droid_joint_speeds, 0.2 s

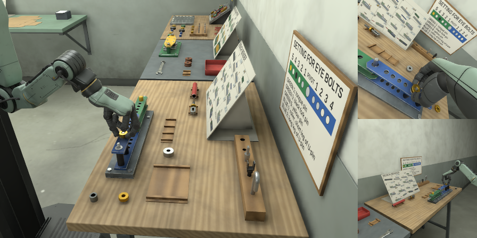R joints 21 -7 130 13 -89 -18, 479 -83 114, 0 0 -100, 100 1 0, 20, tips 17 36 149, 31 75 150, 8 75 149, -13 52 67. Torso joints 740. Base. Camera 750 -856 626, -10 86 -50, 99 11 -1

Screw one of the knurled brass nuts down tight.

[-0.24, -0.10, 0.08, -0.51, 0.15, 0.71, 0.96, 0.000, 0.000, 0.000, 0.000, 0.000, 0.000, 0.000, 0.000, 0.000, 0.000, 0.000, 0.000, 0.000, 0.000, 0.000, 0.00]
